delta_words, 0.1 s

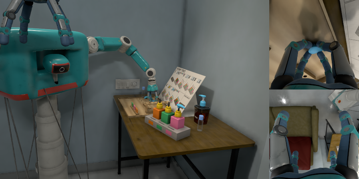R -193 6 410, 0 100 0, 54 0 84, 126, tips 0 -73 123, 72 0 123, 0 72 123, -72 0 123. L 161 446 1379, 15 99 -6, 86 -10 50, 22, tips 0 17 123, 15 0 122, 0 -19 122, -19 0 123. Base. Camera 1222, 1 26 97, 100 -3 0

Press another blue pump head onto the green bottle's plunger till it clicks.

R right 0 L down 1 open 1t500502500i502500500m500498500r498500500 B500500500
